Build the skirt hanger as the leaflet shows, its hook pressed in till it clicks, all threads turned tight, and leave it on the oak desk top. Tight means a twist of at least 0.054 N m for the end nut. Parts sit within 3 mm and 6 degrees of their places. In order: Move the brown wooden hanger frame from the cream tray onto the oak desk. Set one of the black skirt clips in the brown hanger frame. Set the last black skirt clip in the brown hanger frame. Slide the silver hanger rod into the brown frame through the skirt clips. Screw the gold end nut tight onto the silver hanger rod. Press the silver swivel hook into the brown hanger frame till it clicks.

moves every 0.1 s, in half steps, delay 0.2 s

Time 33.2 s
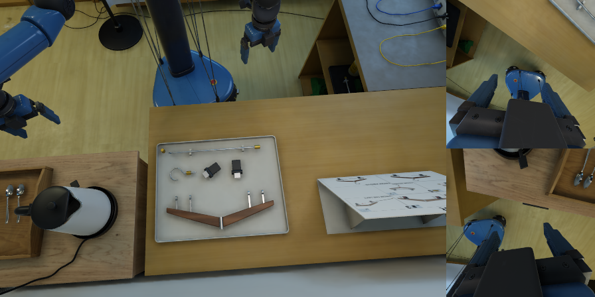C572 R354674323500600500411500455094e380627398 L526673388500600500411500455094e502636461

hold
R490500510500502500500
R475500524500506500500
R457500543500510500500
R441498559500514500500 L499498502
R430500571500516500500
R426498573500516500500
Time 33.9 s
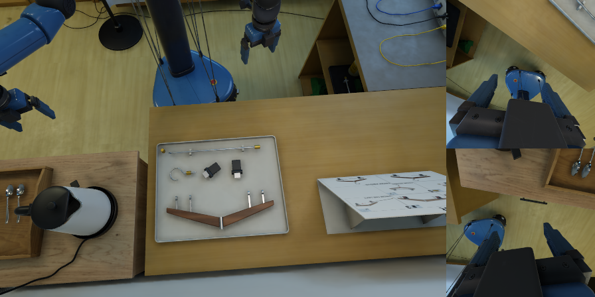C572 R349674328500600500409500459094e378629401 L526673388500600500411500455094e502636461

R426500573500516500500
R426500573500516500500
R426500573502516501500
R426500573502518501500
R426500573502518501500
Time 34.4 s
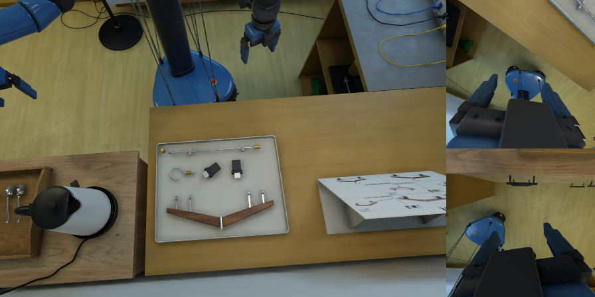C572 R327674350500600499403500475094e373633412 L526673388500600500411500455094e502636461

R426500573500516500500
R426498573500516500500
R426498573502516501500
R428500571502516501500
R430500568500516500500
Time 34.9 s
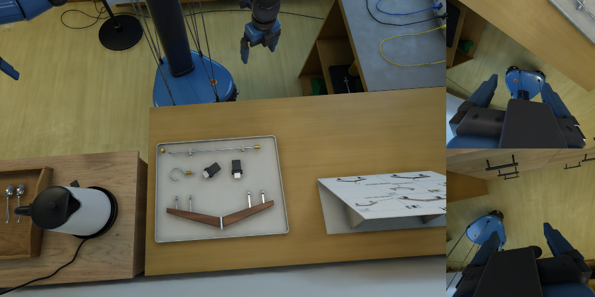C572 R307674370500600500400500491094e367634420 L526673388500600500411500455094e502636461

R444498556500514500500
R460500540502510501500
R477500523
R491498509
hold
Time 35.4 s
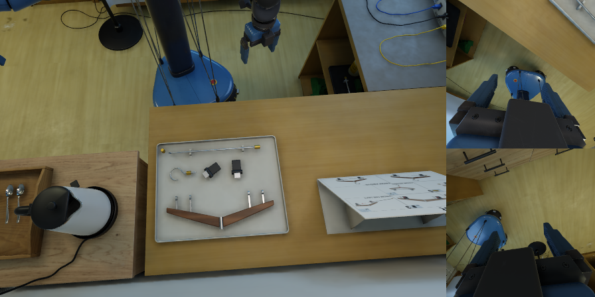C572 R293674384501600500400501502094e360632424 L526673388500600500411500455094e502636461

hold
hold
B501501500
B505503501
B511507503
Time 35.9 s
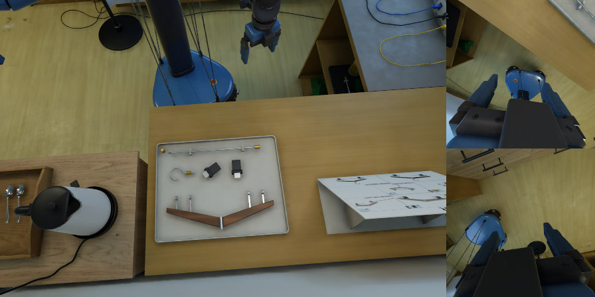C572 R292674386500600500400500503094e360632424 L526673388500600500411500455094e502636461

B517510505
B521513506
B526516507
B530519508
B533520508
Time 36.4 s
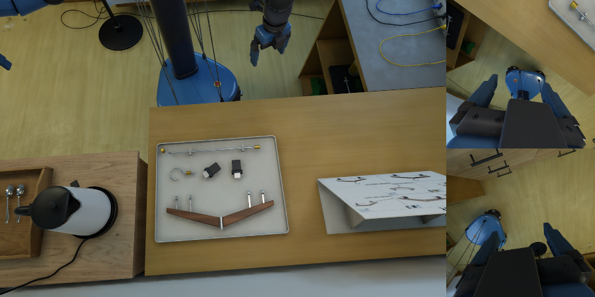C572 R299674380500600500400500501094e367632419 L533672385500600500411500454094e509636458

B535522509
B536523510
B537524510
B538524510
B539524510
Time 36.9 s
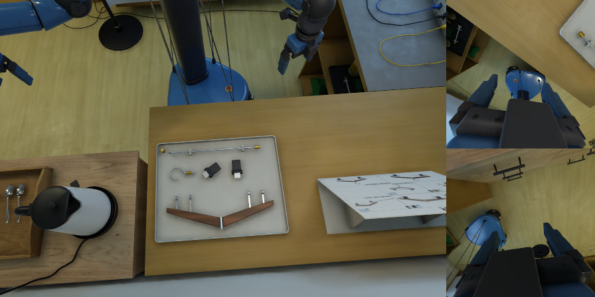C572 R325674362500600500400500498094e388632406 L558673377500600500413500450094e529636450

B537523510
B535521510
B532519509
B529518507
B524516506
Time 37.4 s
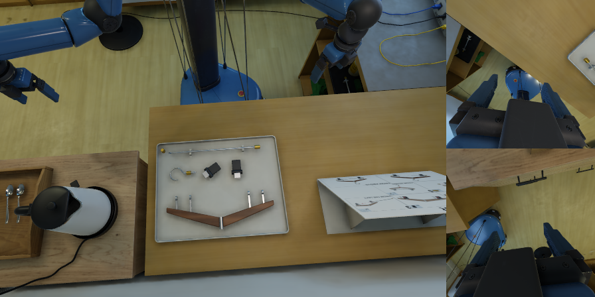C572 R348674347500600500400500494094e412632392 L581673370499600500415500448094e551636441

B519512506
B515509504
B510506502
B505503501
hold
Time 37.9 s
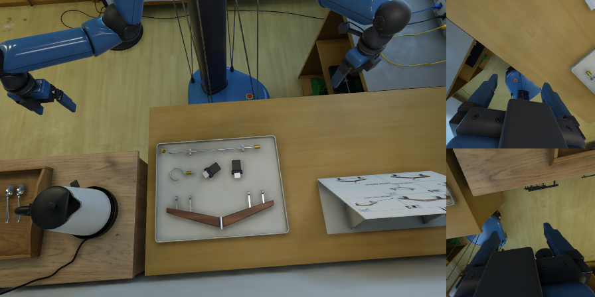C572 R365674338500600500400500492094e427632384 L597673365499600500416500446094e564636436

hold
hold
hold
hold
E499500
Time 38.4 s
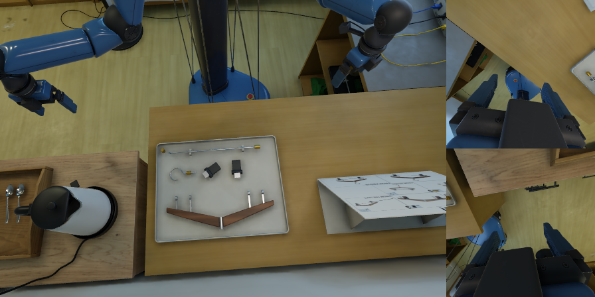C572 R365674337500600500400500492094e428632383 L597673365500600500416500445094e566636436

E486501
E458504
E425507
E401509
E396509
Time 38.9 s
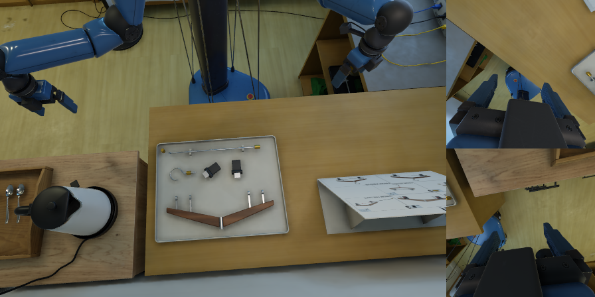C572 R365674337500600500400500492094e428632383 L597673365500600500416500445094e566636436

E412508
E444505
hold
hold
hold
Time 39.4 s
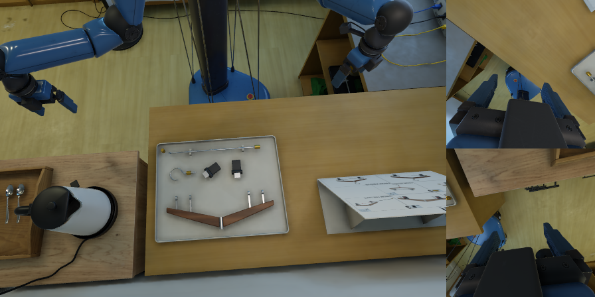C572 R365674337500600500400500492094e428632383 L597673365500600500416500445094e566636436

hold
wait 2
R519498507498494502500 L481498489498492500460
R543498513495488503500 L461496478496482499460
R568498518493482505500 L438496466494472499460
R587496523491478507500 L421496458494464499500
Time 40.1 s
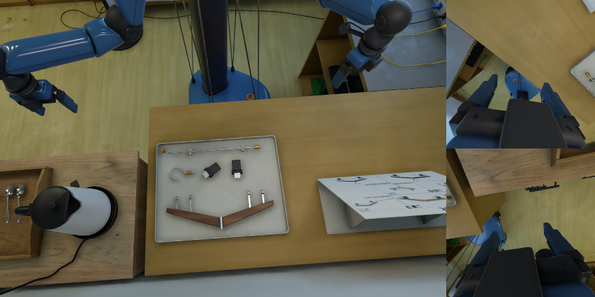C572 R367674338500600500401500490094e430633384 L596673364500600499418499443094e565636435

R597496529491474507500 L414494453496460501460
R599496529493474507500 L410494452498460502460
R601498527493474503500 L408494452502458502468
R601498525496472501500 L408494452504458503500
R603496518496472499500 L410494452504458503500
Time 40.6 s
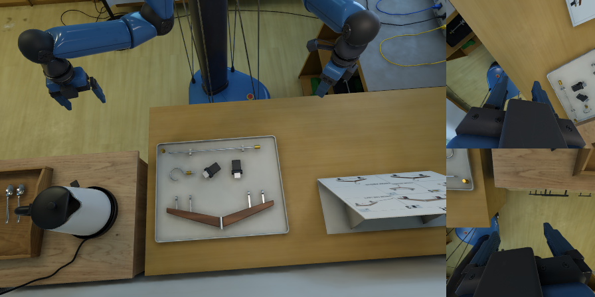C572 R387673343495600492404493472094e451641398 L577671354501600496438498422052e559635431

R602496505496470497500 L410494452502458502500
R598496480499468496500 L410494452502460502500
R594496455499468496500 L408494452500460502500
R585496436499470496500 L410492452500460502500
R578496425499470496500 L418494455500462502500
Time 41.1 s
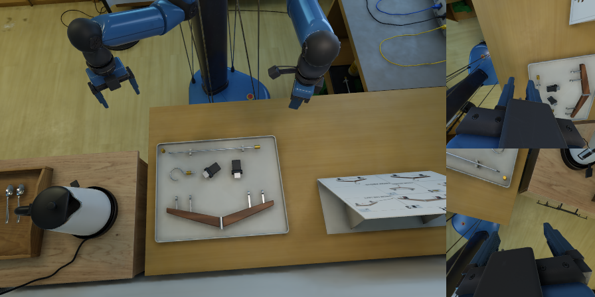C572 R418672346497599487417490445094e466642412 L549670340501600500477500403028e551628418

R573496418499472494500 L438496466500470500500
R569494415497472493500 L459496478500480500500
R567494415497472495500 L479498491
R567492415499474496500 L494498499498498502500
R567492415501474496500
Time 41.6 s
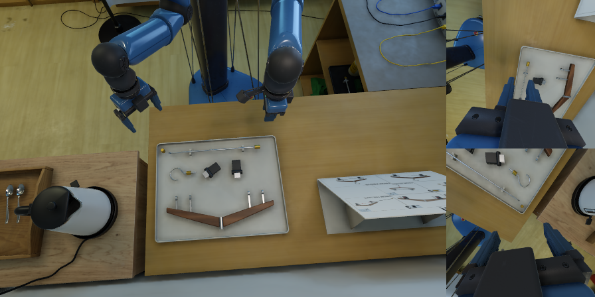C572 R439671326504599486435492424094e461642405 L530669330501600501507501400028e543620408

R567494415501472496500 L502500500
R566494413499472494500
R566494413501474494500
R565494415501474496500
R565492415501474496500
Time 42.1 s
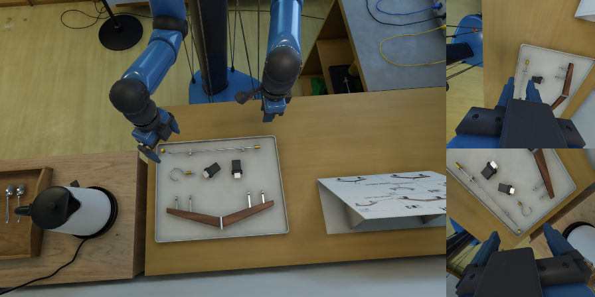C572 R457669303511599488456494410094e459639385 L529669330500600500508500400028e542620408

R565492415501474496500
R565492417503474496500
R565492417503474496500
R565492415502474498500
R563492418500474498500
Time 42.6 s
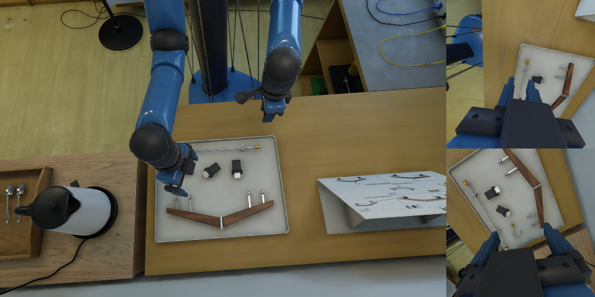C572 R474668280517598494480497402094e463630361 L529669330500600500508500400028e542620408

R558492424501476496500
R545492442500482498500
R530492460500488498500
R515496480500494498500
R503496492498498500500
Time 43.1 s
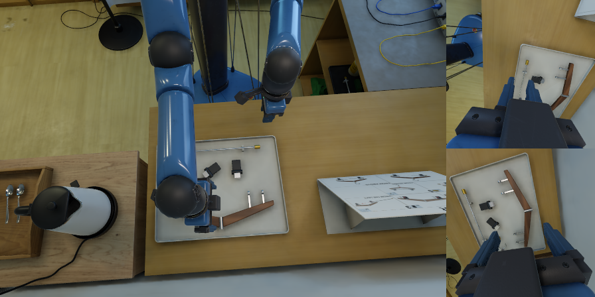C572 R490667260519598501502500400094e470611339 L529669330500600500508500400028e542620408

hold
hold
hold
hold
R500502500 L500502500
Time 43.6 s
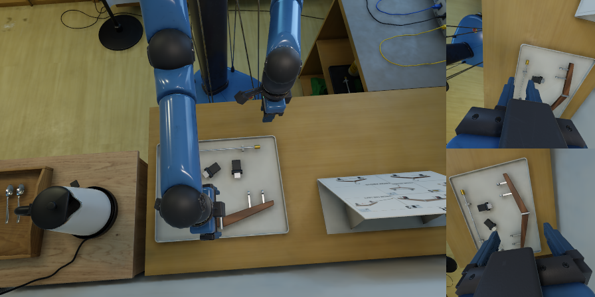C572 R492666257520598501505500400094e471607336 L529669330500600500508500400028e542620408

R500510500e500510498 L500510500e500510500
R500522502e500524498 L500522500e500524500
R500534502e500534500 L500534502e500536500
R500544500e500536498 L500544500e500540500
R500548500e500538498 L500548500e500540500
R500542500e500538498 L500542500e500540500
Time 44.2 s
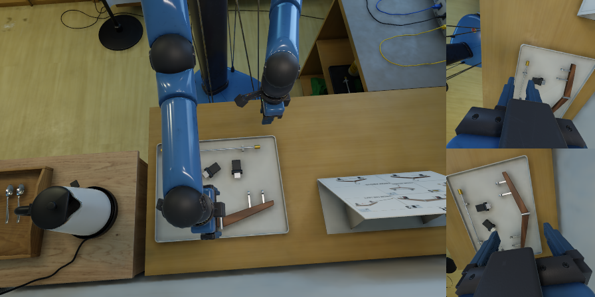C572 R492671257520598501505500400094e471612336 L529674330500600500508500400028e542625408

R500538500e500538498 L500538500e500540500
R500538500e500538498 L500538502e500540500
R500536500e500538498 L500536502e500540500
R500538502e500538500 L500538500e500540500
R500536502e500538500 L500536500e500538498
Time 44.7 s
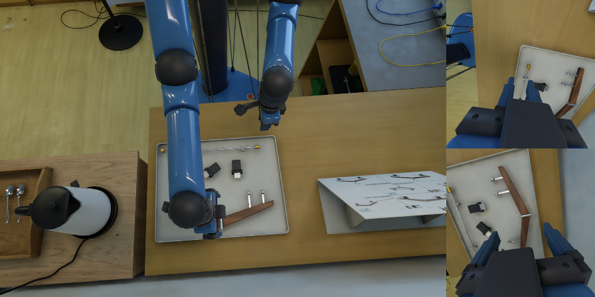C572 R492683257520598501505500400094e471622336 L529686330500600500508500400028e542636408

R500538500e500538500 L500538500e500538500
R500538500e500538498 L500538500e500538500
R500534500e500538498 L500536500e500538500
R500536500e500538498 L500536500e500538500
R500538500e500538500 L500538500e500540500
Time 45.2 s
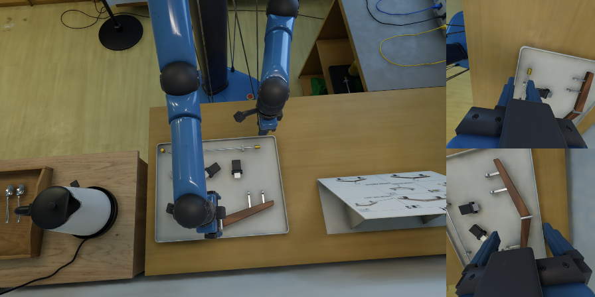C572 R492694257520598501505500400094e471633336 L529697330500600500508500400028e542646408

R500538502e500540500 L500538502e500540500
R500536502e500538500 L500536502e500538500
R500532500e500536500 L500532500e500536500
R500524500e500538498 L500524500e500536498
Re500524500 Le500524498
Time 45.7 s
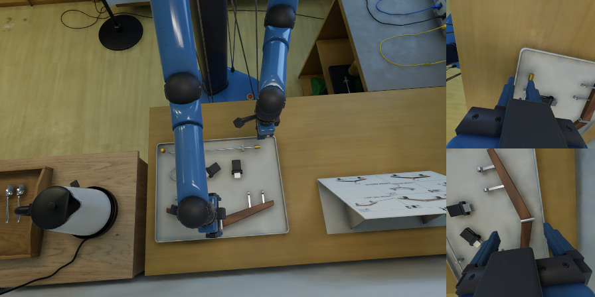C572 R492704257520598501505500400094e471644336 L529707330500600500508500400028e542657408

hold
L500500500
R500502502
hold
hold
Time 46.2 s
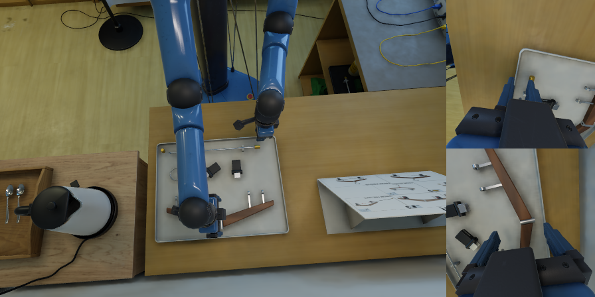C572 R492707257520598501505500400094e471649336 L529710330500600500508500400028e542662408

L499510504
L499522510
L498536514
L498544512500498500500
L499542508
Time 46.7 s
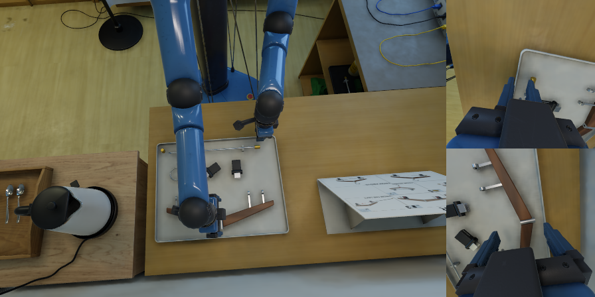C572 R492708257520598501505500400094e471649336 L529713331500600500508500400028e542663409

L499532504500500500472
L500520502
L500510500
hold
hold
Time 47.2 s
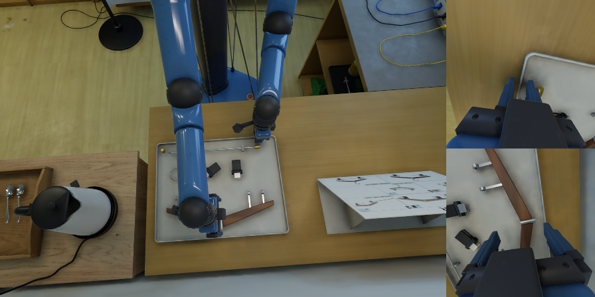C572 R492708257520598501505500400094e471649336 L529722332500600500509500400027e543664411

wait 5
L500496500
hold
hold
L500496514
L502496529
L503496535
